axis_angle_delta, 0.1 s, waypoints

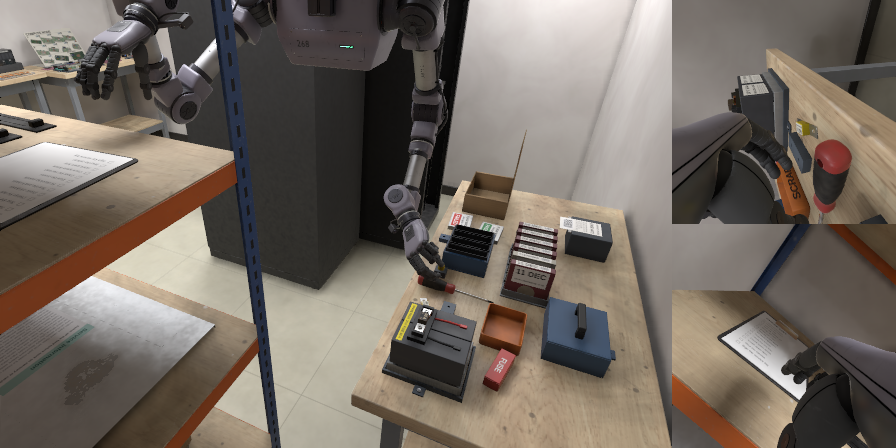R 536 -223 543, 26 -1 -97, 97 5 26, 96, tips 15 -12 123, 26 105 124, 5 106 125, -16 106 122, -40 102 103. L 206 374 63, 4 82 -57, -100 5 0, 46, tips 15 -16 124, 23 -77 125, 5 -77 125, -11 -40 66, -27 -38 59. Base. Camera 1144 476 755, -79 -33 -52, -39 92 0

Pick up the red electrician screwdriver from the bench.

right position: 0.0 0.0 0.0; rotation: 0.31 0.91 -0.29 0.4
left position: 0.1 -0.1 -2.3; rotation: -0.27 0.04 -0.96 0.3; gripper: 4.0; thumb: 0.0 -0.2 0.0; index: 0.0 0.1 0.0; middle: 0.0 0.1 0.0; ring: 0.0 0.1 0.0; little: 0.0 0.0 0.1
base: 0.0 -0.1 0.0
